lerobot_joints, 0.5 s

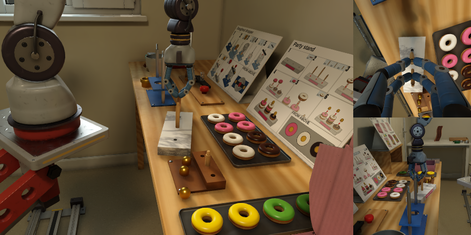R joints 25 16 133 0 31 31, 634 -166 123, 0 0 -100, 56 -83 0, 3, tips 18 -9 146, 18 10 146, -18 6 145, -18 -7 145. Torso joints 398. Base. Camera -20 -662 402, 72 56 -41, 62 -79 2
{"j1.pos": 25.5, "j2.pos": 15.9, "j3.pos": 132.7, "j4.pos": -0.5, "j5.pos": 31.2, "j6.pos": 31.0, "grip.pos": 2, "thumb_x.pos": 18.5, "thumb_y.pos": -9.3, "thumb_z.pos": 146.4, "index_x.pos": 18.4, "index_y.pos": 9.8, "index_z.pos": 146.2, "middle_x.pos": -18.4, "middle_y.pos": 5.8, "middle_z.pos": 144.8, "ring_x.pos": -18.4, "ring_y.pos": -6.9, "ring_z.pos": 144.8, "t1.pos": 397.6, "forward.pos": 0.0, "left.pos": 0.0, "turn_left.pos": 0.0}

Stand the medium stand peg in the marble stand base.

{"j1.pos": 25.5, "j2.pos": 16.7, "j3.pos": 132.7, "j4.pos": 0.2, "j5.pos": 30.4, "j6.pos": 30.4, "grip.pos": 0, "thumb_x.pos": 18.5, "thumb_y.pos": -5.3, "thumb_z.pos": 145.5, "index_x.pos": 18.4, "index_y.pos": 4.8, "index_z.pos": 144.1, "middle_x.pos": -18.4, "middle_y.pos": 5.0, "middle_z.pos": 145.0, "ring_x.pos": -18.4, "ring_y.pos": -5.9, "ring_z.pos": 144.3, "t1.pos": 397.6, "forward.pos": -0.2, "left.pos": -0.2, "turn_left.pos": 0.0}
